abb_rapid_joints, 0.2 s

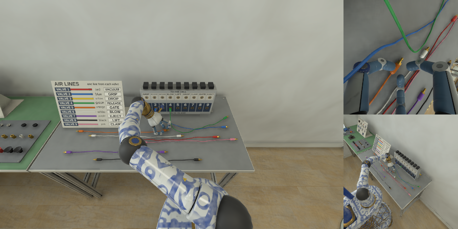R joints -62 83 -69 63 41 82 166, 544 191 873, -6 -54 -84, -91 -32 28, 27, tips 0 -21 133, 19 11 133, -19 10 133. Torso joints 572. Base. Head 0 48. Camera 19 151 1595, 67 0 -74, 0 -100 0
MoveAbsJ [-62.1,83.0,-68.9,63.5,40.8,81.9,165.5], vmax, fine, tool0;
g_MoveTo 26.7;
Set_thumb [0.0,-21.2,132.8];
Set_index [18.6,11.0,132.8];
Set_middle [-18.6,10.5,132.9];
Set_torso [572.0];
Set_base [0.0,0.0,0.0];
Set_head [0.0,47.9];

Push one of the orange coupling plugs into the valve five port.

MoveAbsJ [-61.7,82.4,-69.3,60.2,40.1,84.8,167.1], vmax, fine, tool0;
g_MoveTo 27.2;
Set_thumb [0.0,-21.3,132.1];
Set_index [18.5,11.0,132.9];
Set_middle [-18.5,10.3,132.9];
Set_head [-0.1,47.9];
